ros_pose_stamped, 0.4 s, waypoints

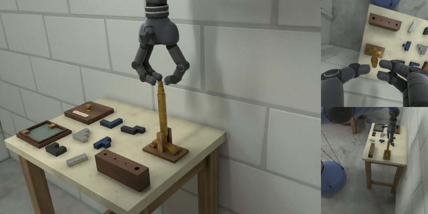R 868 -49 218, 0 0 -100, -8 100 0, 17, tips 0 -21 158, 15 20 161, -15 17 159. Camera 188 -531 509, 74 54 -40, 56 -83 -7
pose: {position: {x: 0.8681, y: -0.0493, z: 0.2182}, orientation: {x: 0.042, y: -0.999, z: -0.001, w: 0.002}}
gripper: {position: 0.0174}
thumb: {thumb_x: 0.0000, thumb_y: -0.0213, thumb_z: 0.1584}
index: {index_x: 0.0152, index_y: 0.0199, index_z: 0.1606}
middle: {middle_x: -0.0152, middle_y: 0.0172, middle_z: 0.1590}

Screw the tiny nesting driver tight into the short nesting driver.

pose: {position: {x: 0.8655, y: -0.0441, z: 0.2188}, orientation: {x: 0.437, y: -0.900, z: 0.000, w: -0.003}}
gripper: {position: 0.0167}
thumb: {thumb_x: 0.0000, thumb_y: -0.0211, thumb_z: 0.1582}
index: {index_x: 0.0152, index_y: 0.0191, index_z: 0.1601}
middle: {middle_x: -0.0152, middle_y: 0.0177, middle_z: 0.1589}
